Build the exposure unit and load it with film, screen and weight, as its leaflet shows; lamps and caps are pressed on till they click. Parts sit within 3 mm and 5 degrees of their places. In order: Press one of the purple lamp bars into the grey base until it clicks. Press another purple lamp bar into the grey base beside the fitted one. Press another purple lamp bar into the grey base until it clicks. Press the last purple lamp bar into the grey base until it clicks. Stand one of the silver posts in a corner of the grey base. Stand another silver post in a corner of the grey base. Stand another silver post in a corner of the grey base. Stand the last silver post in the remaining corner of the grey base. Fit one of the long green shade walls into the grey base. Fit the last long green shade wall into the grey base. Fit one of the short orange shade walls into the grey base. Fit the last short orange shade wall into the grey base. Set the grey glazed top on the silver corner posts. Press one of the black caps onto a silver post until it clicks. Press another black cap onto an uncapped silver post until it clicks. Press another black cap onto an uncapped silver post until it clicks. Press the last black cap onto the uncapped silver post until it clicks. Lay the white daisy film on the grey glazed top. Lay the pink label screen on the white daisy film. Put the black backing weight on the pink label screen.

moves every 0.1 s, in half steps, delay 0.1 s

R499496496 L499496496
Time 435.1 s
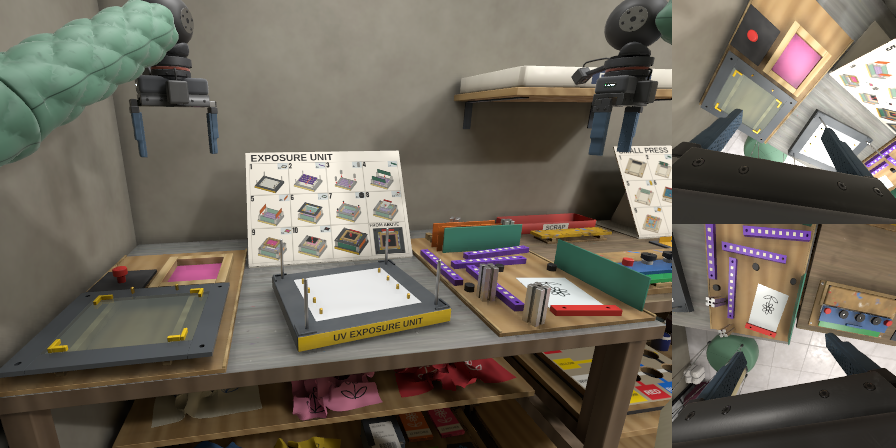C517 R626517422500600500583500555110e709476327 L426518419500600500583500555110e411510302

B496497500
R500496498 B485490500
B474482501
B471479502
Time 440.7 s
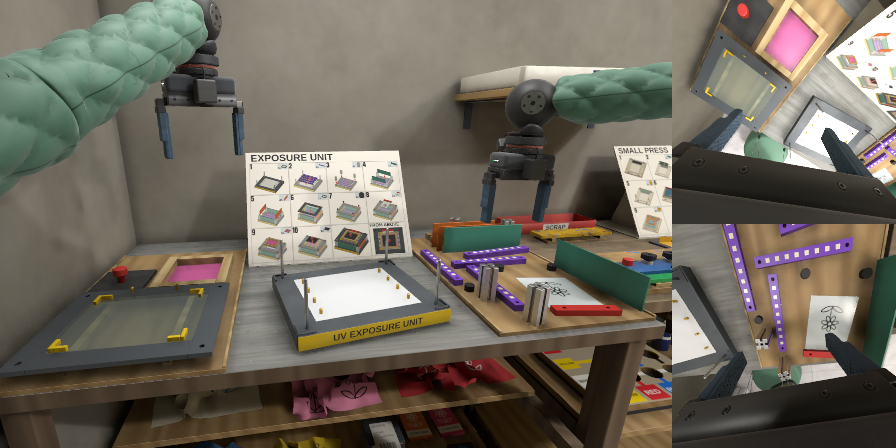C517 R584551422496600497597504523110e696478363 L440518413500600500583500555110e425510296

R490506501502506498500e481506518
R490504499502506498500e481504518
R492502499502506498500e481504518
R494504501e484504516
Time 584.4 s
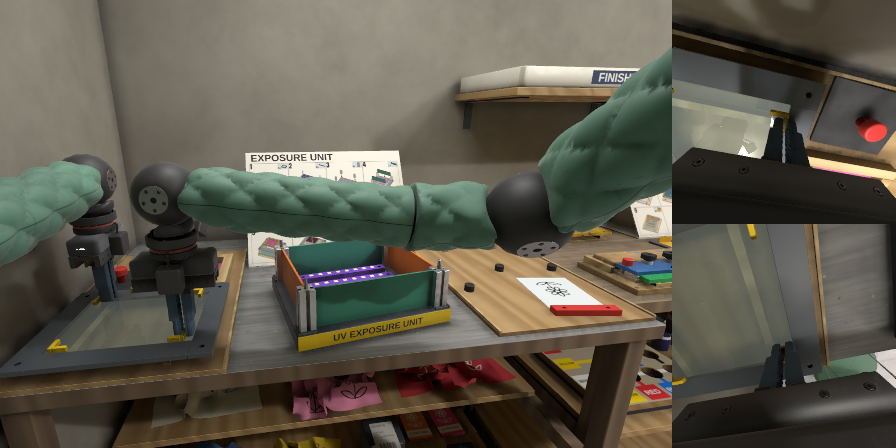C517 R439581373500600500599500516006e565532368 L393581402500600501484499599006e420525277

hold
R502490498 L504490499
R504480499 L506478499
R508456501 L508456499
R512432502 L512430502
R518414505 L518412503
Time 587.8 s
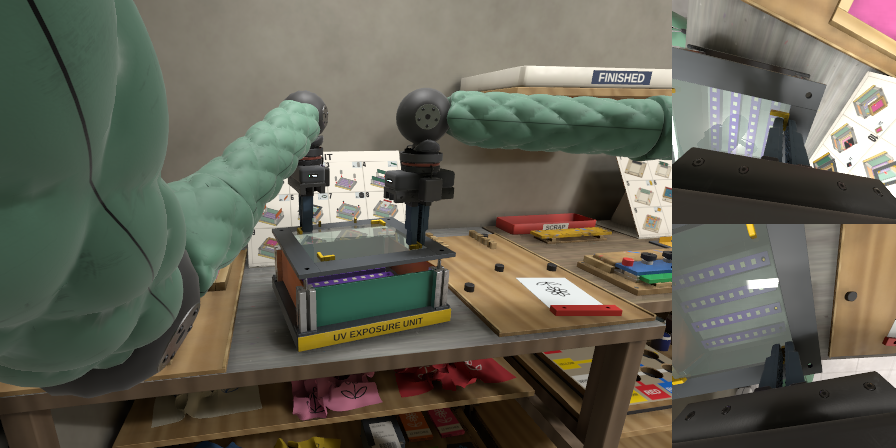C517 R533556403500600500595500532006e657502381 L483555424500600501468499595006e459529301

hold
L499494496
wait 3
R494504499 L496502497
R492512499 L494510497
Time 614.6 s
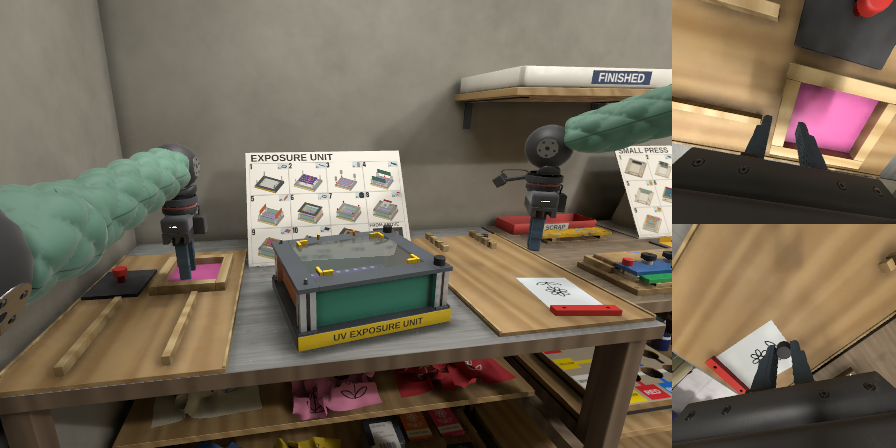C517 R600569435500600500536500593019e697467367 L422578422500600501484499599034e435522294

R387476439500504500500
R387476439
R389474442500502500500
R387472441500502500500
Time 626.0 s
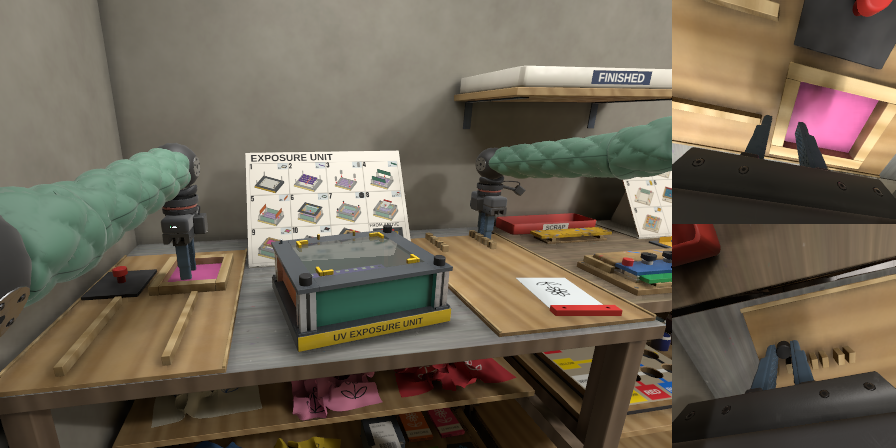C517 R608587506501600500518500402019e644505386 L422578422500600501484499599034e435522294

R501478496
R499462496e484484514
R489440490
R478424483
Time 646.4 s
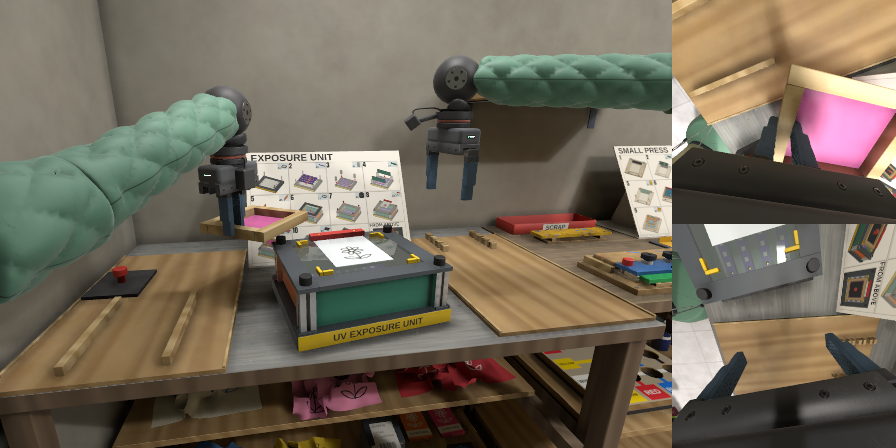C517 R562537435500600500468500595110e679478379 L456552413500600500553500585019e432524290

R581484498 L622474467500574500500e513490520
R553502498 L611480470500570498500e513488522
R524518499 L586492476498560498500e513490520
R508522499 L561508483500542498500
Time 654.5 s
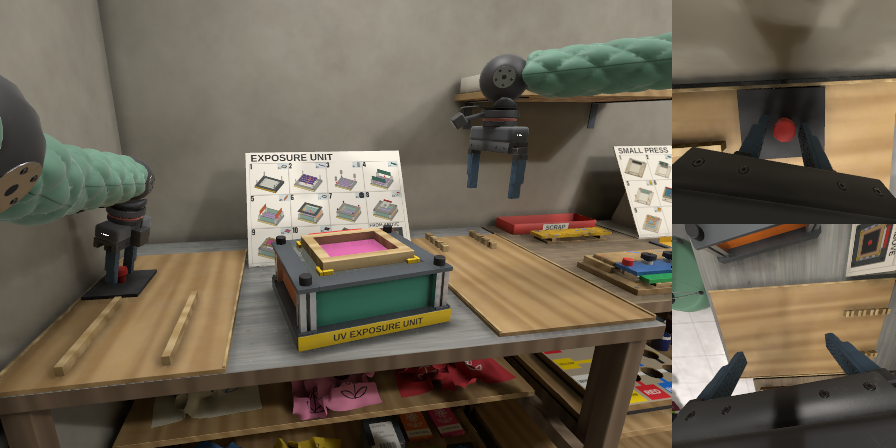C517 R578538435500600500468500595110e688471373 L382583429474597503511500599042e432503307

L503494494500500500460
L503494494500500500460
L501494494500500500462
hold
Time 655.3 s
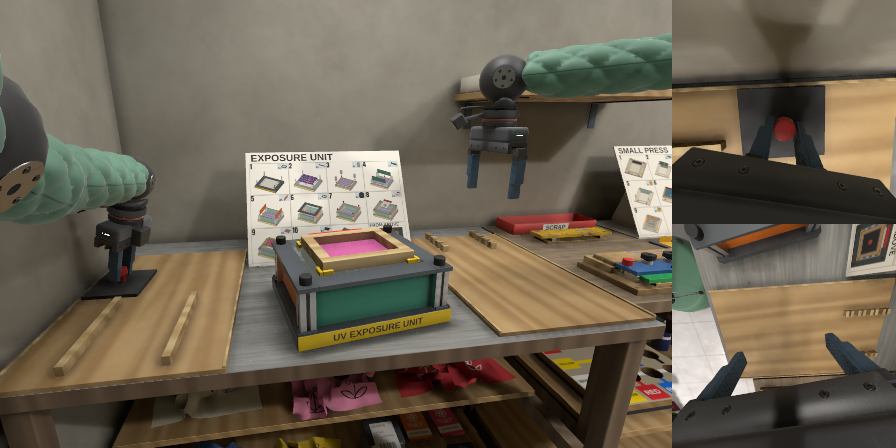C517 R578539435500600500468500595110e688471373 L382583429474597502511501599027e432503307

L517420494502502500500
L542412492502510500500e482498487
L574420488502526500500e479512479
L601438486500538500500
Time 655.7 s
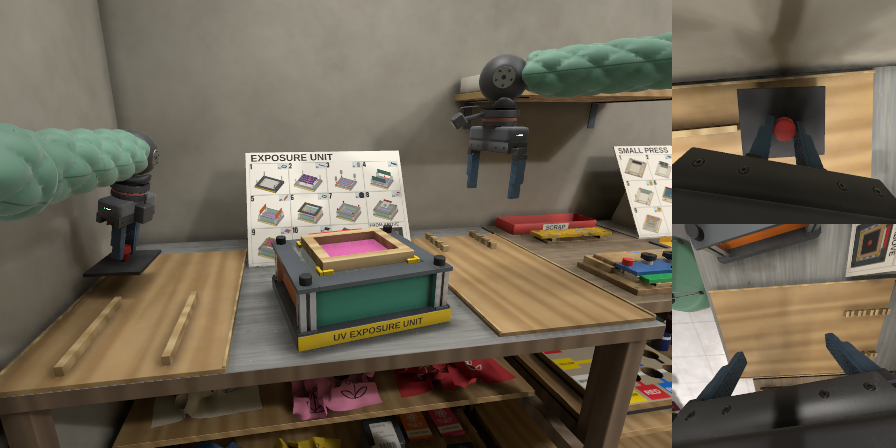C517 R578538435500600500468500595110e689470373 L391566428474596505521500598027e424507298

L616454482500540498500
L624460483500540500500
L626462482500540500500
L630460482500542500500e511516495
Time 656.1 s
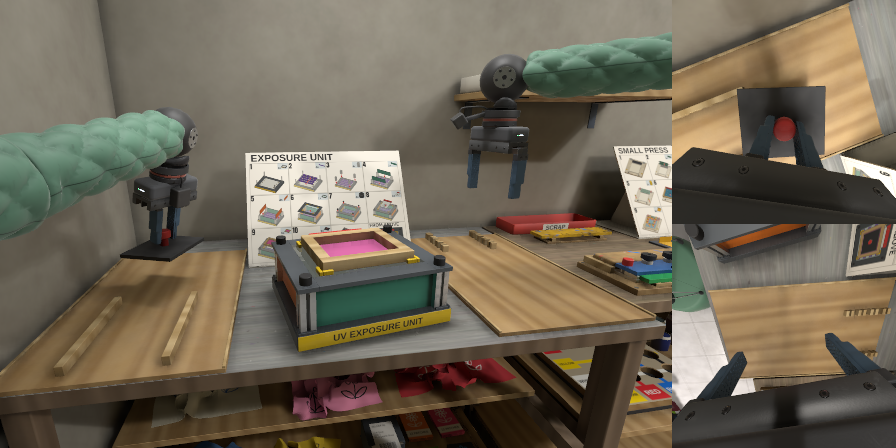C517 R578539435500600500468500595110e689471373 L413560425476596511545501589027e422513291

L630458480500542498500e512510500
L630458480502542498500e515508506
L628458482502540500500e519506511
L628460480500540500500e522506517
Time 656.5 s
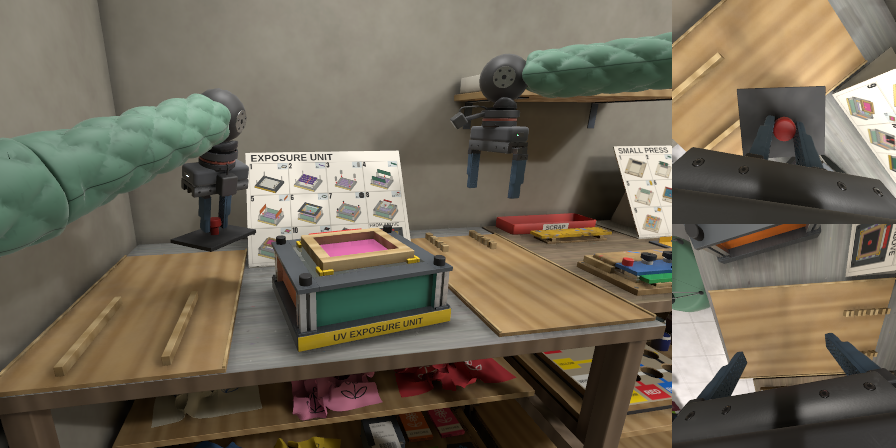C517 R578539435500600500468500595110e688471373 L444552420482596519572500569027e423518288

L630458480500542500500e525502522
L628458480500542500500e527500524
L630458480500542500500e530496529
L628458480500540500500e532496531
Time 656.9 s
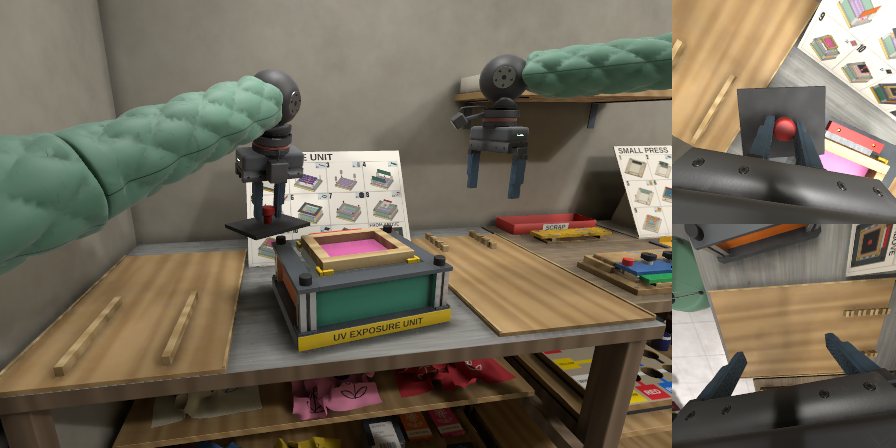C517 R578539435500600500468500595110e688471373 L468546417488597523588500547027e426519289

L628458480502540498500e533492535
L622464479502540498500
L614474480500540500500
L593498483500532500500
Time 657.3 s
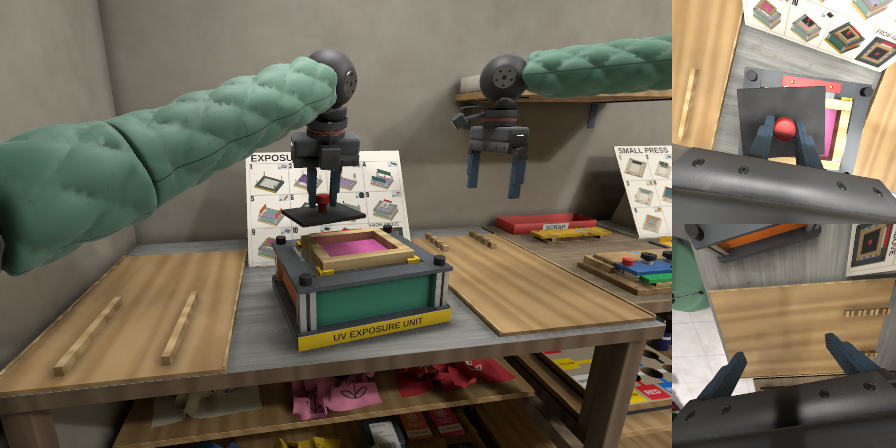C517 R578539435500600500468500595110e688471373 L494540413495597526598500519027e431519294

L558530488502518500500
L529546492
L511542494500502498500
L503524496
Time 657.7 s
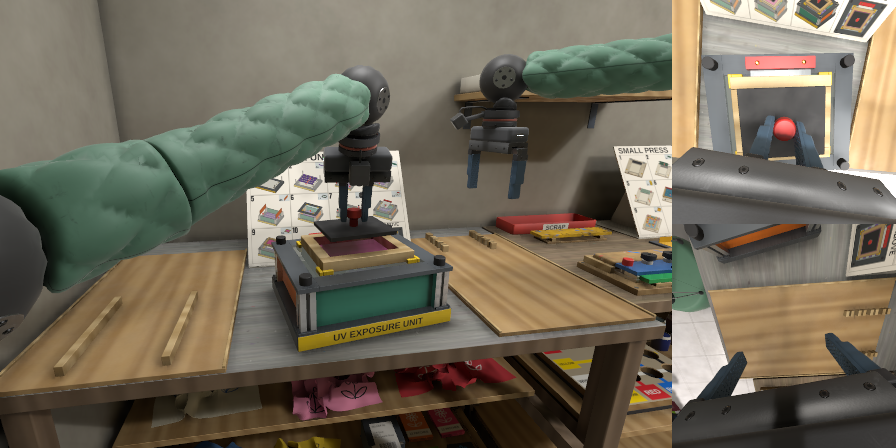C517 R578539435500600500468500595110e688471373 L506548412498596526600500507027e436522295

L501506496500500500500
hold
hold
hold
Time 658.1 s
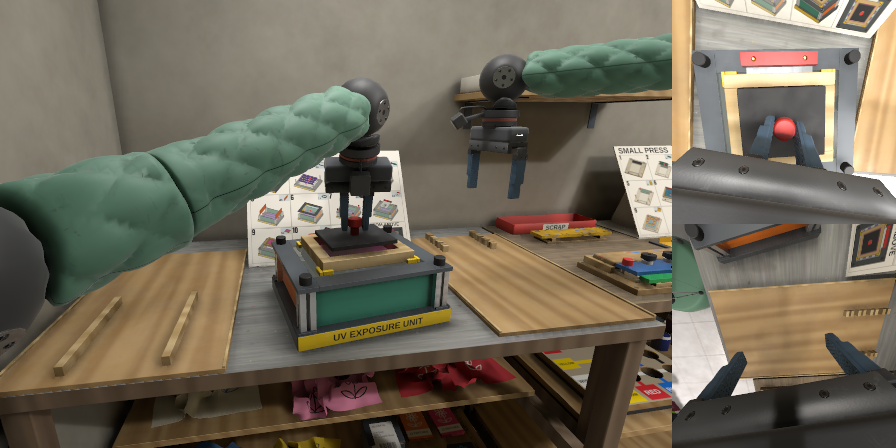C517 R578539435500600500468500595110e688471373 L506551411498597526600500507027e437523295

hold
hold
hold
hold
L499492496
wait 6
L499496496
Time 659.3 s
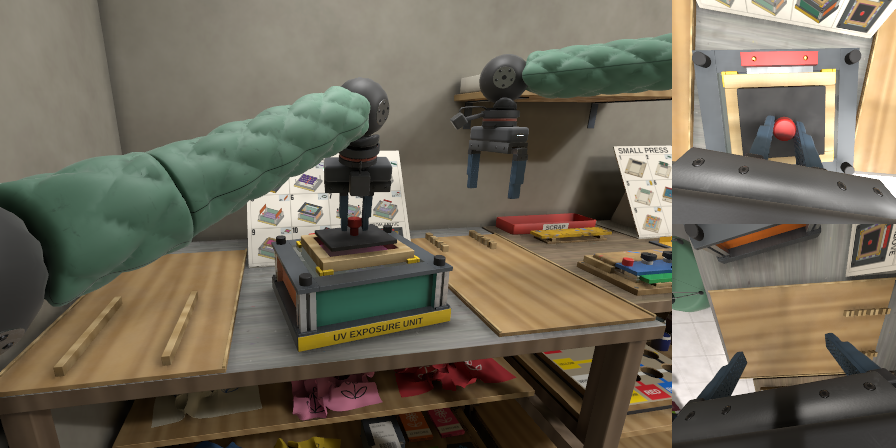C517 R578539435500600500468500595110e688471373 L506551411498597526600500507027e437523294

L499500496
L501506496
L501506496
L501510496
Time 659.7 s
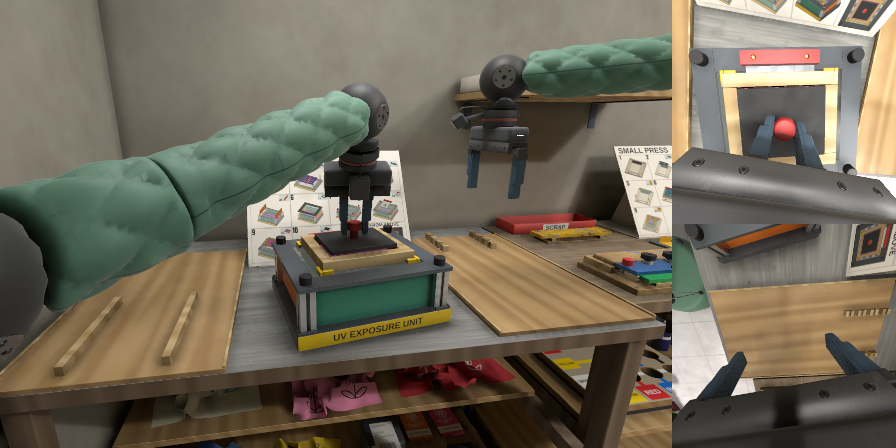C517 R578539435500600500468500595110e688471373 L506553411498597526600500507027e437524294

L499510496
L499510496
L499506496
L501500496
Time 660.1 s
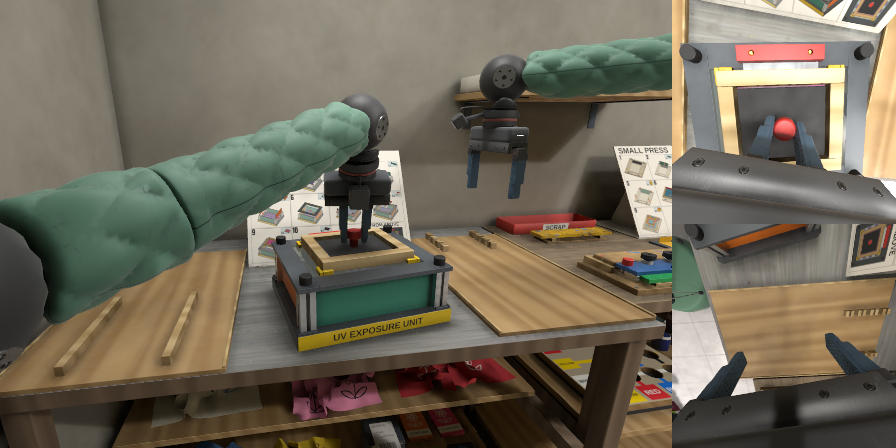C517 R578539435500600500468500595110e688471373 L506557411498597526600500507027e438526293

hold
hold
L499492496
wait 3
L500496498500500500510
hold
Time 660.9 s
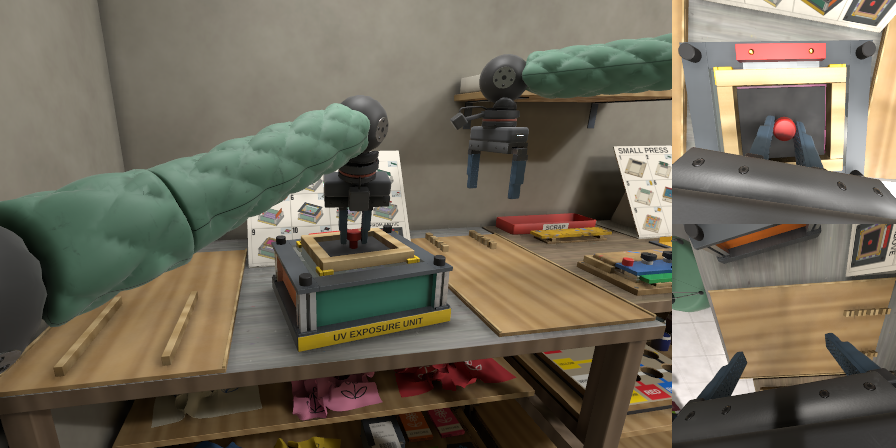C517 R578539435500600500468500595110e688471373 L506557411498597526600500507027e438526293

hold
hold
hold
L500490498
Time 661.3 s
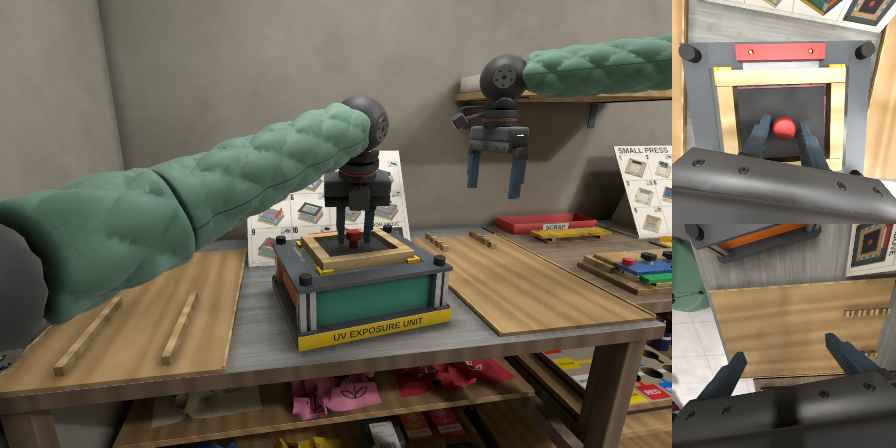C517 R578539435500600500468500595110e688471373 L506557411498597526600500507037e438525293

L500478498
L499452496
L495424491500500500540
L483412477500500500540
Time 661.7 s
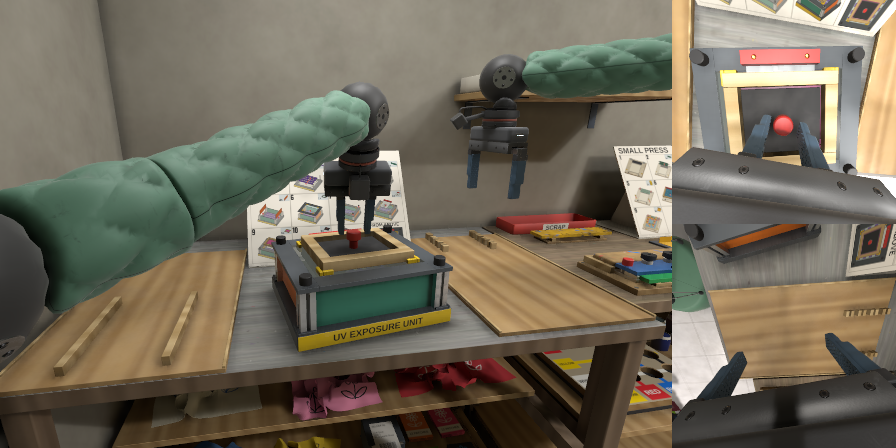C517 R578539435500600500468500595110e688471373 L505547411498597526600500507037e437523295

L469416459500500500540
L454426441500500500540
L445442433500500500533e448488468
L450464438e454492467
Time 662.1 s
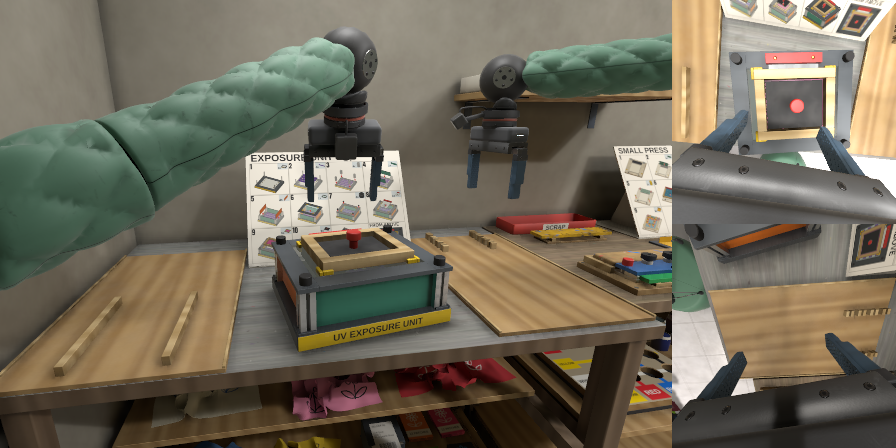C517 R578539435500600500468500595110e688471373 L498534402498597526600500507106e430520292

L464484454
L480504471
L490516486
L499516494
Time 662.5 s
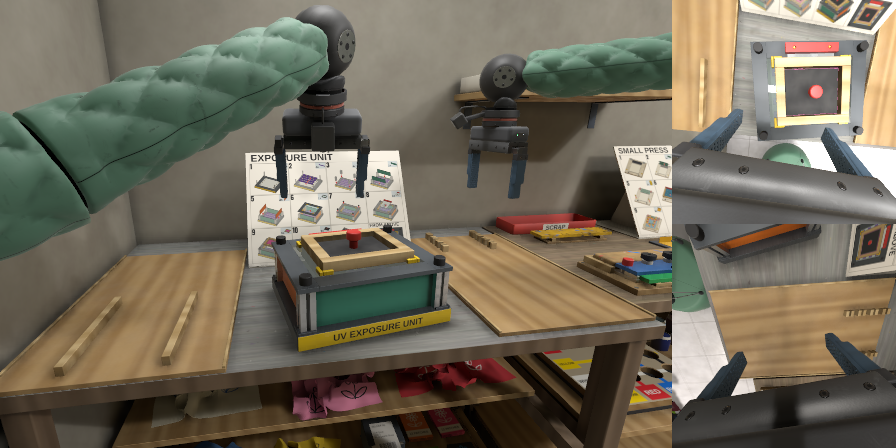C517 R578538435500600500468500595110e688471373 L492532394498597526600500507110e422520284

hold
hold
hold
hold
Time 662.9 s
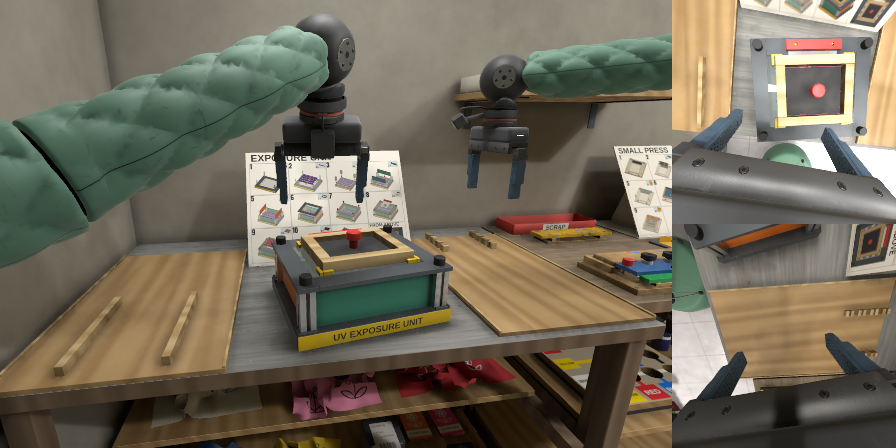C517 R578539435500600500468500595110e688471373 L491534394498597526600500507110e421521283

hold
hold
hold
hold
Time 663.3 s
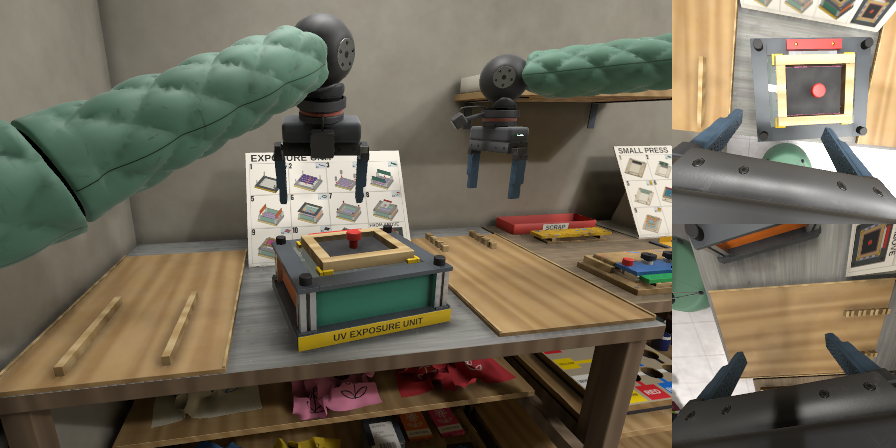C517 R578539435500600500468500595110e688471373 L491534394498597526600500507110e422521283

hold
hold
hold
hold
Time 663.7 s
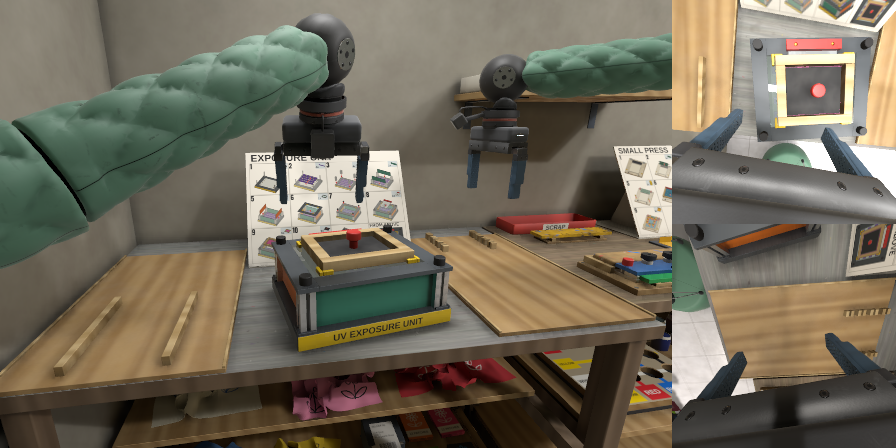C517 R578539435500600500468500595110e688471373 L492534394498597526600500507110e421521283

done
